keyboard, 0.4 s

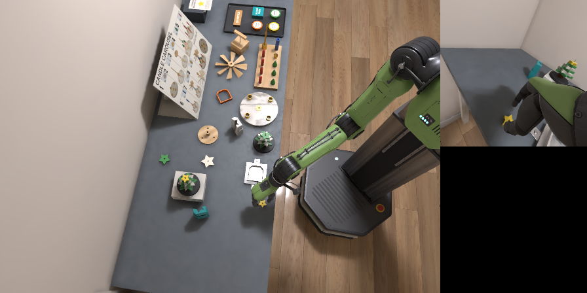R 119 1317 279, 7 98 -19, -95 0 -32, 22, tips 15 21 125, 15 73 126, 6 43 74, -10 41 66. Base. Camera 2164, -4 93 37, 100 4 0

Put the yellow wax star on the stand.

> d3 f20 w1 x1 thumb 0 1 0
